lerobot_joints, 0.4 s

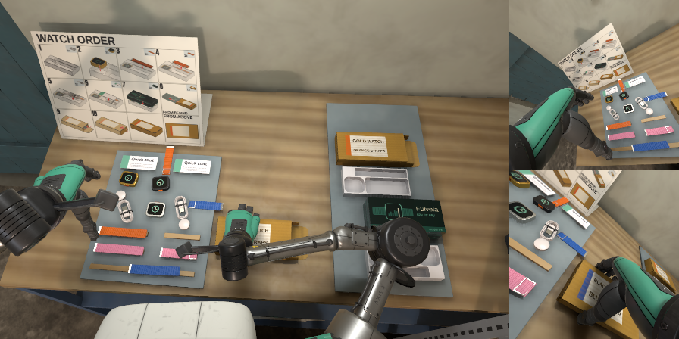R joints 111 50 -79 140 62 -105 98, 452 -118 27, 1 -1 -100, 96 -26 1, 90, tips 15 -6 124, 21 100 125, 4 99 126, -12 98 121, -28 95 107. L joints 135 40 -59 104 86 -115 61, 478 125 296, 0 0 -100, -100 0 0, 96, tips 15 12 123, 21 -106 124, 4 -106 125, -13 -107 122, -28 -104 102. Torso joints 92. Base. Camera 162 -117 907, 46 -8 -88, -21 -98 -2
{"right_j1.pos": 111.4, "right_j2.pos": 50.3, "right_j3.pos": -78.8, "right_j4.pos": 139.6, "right_j5.pos": 62.3, "right_j6.pos": -105.4, "right_j7.pos": 97.6, "right_grip.pos": 94, "right_thumb_x.pos": 14.8, "right_thumb_y.pos": -5.8, "right_thumb_z.pos": 123.9, "right_index_x.pos": 21.2, "right_index_y.pos": 99.6, "right_index_z.pos": 125.2, "right_middle_x.pos": 4.0, "right_middle_y.pos": 98.9, "right_middle_z.pos": 125.6, "right_ring_x.pos": -12.5, "right_ring_y.pos": 98.4, "right_ring_z.pos": 121.2, "right_little_x.pos": -28.1, "right_little_y.pos": 95.1, "right_little_z.pos": 106.8, "left_j1.pos": 135.1, "left_j2.pos": 39.6, "left_j3.pos": -58.6, "left_j4.pos": 104.4, "left_j5.pos": 86.2, "left_j6.pos": -114.8, "left_j7.pos": 61.4, "left_grip.pos": 100, "left_thumb_x.pos": 15.1, "left_thumb_y.pos": 12.0, "left_thumb_z.pos": 123.1, "left_index_x.pos": 21.1, "left_index_y.pos": -105.7, "left_index_z.pos": 124.2, "left_middle_x.pos": 4.0, "left_middle_y.pos": -106.2, "left_middle_z.pos": 125.3, "left_ring_x.pos": -12.5, "left_ring_y.pos": -106.9, "left_ring_z.pos": 121.5, "left_little_x.pos": -28.1, "left_little_y.pos": -104.4, "left_little_z.pos": 102.2, "t1.pos": 92.1, "forward.pos": 0.0, "left.pos": 0.0, "turn_left.pos": 0.0}

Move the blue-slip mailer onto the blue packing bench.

{"right_j1.pos": 111.4, "right_j2.pos": 50.4, "right_j3.pos": -78.8, "right_j4.pos": 139.6, "right_j5.pos": 62.3, "right_j6.pos": -105.3, "right_j7.pos": 97.6, "right_grip.pos": 100, "right_thumb_x.pos": 14.8, "right_thumb_y.pos": -11.9, "right_thumb_z.pos": 123.0, "right_index_x.pos": 21.2, "right_index_y.pos": 106.1, "right_index_z.pos": 124.1, "right_middle_x.pos": 4.0, "right_middle_y.pos": 105.6, "right_middle_z.pos": 125.6, "right_ring_x.pos": -12.5, "right_ring_y.pos": 107.7, "right_ring_z.pos": 121.3, "right_little_x.pos": -28.3, "right_little_y.pos": 103.1, "right_little_z.pos": 102.9, "left_j1.pos": 135.1, "left_j2.pos": 39.6, "left_j3.pos": -58.6, "left_j4.pos": 104.4, "left_j5.pos": 86.2, "left_j6.pos": -114.8, "left_j7.pos": 61.4, "left_grip.pos": 100, "left_thumb_x.pos": 15.1, "left_thumb_y.pos": 12.0, "left_thumb_z.pos": 123.1, "left_index_x.pos": 21.1, "left_index_y.pos": -105.7, "left_index_z.pos": 124.2, "left_middle_x.pos": 4.0, "left_middle_y.pos": -106.2, "left_middle_z.pos": 125.3, "left_ring_x.pos": -12.5, "left_ring_y.pos": -106.9, "left_ring_z.pos": 121.5, "left_little_x.pos": -28.1, "left_little_y.pos": -104.4, "left_little_z.pos": 102.2, "t1.pos": 92.1, "forward.pos": -0.1, "left.pos": 0.0, "turn_left.pos": 0.0}
